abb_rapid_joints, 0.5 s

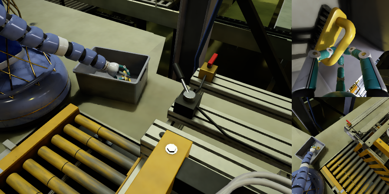R joints -80 9 6 6 -66 -6 95, 494 426 84, 58 54 -61, 45 41 79, 19, tips 0 -20 147, 13 9 145, -14 9 145. Torso joints 168. Camera 1136 -443 935, -36 63 -69, 86 52 2
MoveAbsJ [-80.5,9.2,6.2,6.0,-66.4,-6.2,94.8], vmax, fine, tool0;
g_MoveTo 18.8;
Set_thumb [0.0,-19.9,146.9];
Set_index [13.2,8.9,145.1];
Set_middle [-13.5,9.2,145.3];
Set_torso [167.7];

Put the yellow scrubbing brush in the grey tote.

MoveAbsJ [-88.1,9.3,9.4,5.1,-63.0,-6.0,98.8], vmax, fine, tool0;
g_MoveTo 24.8;
Set_thumb [0.0,-23.9,147.1];
Set_index [16.4,10.8,145.5];
Set_middle [-16.6,11.1,145.5];
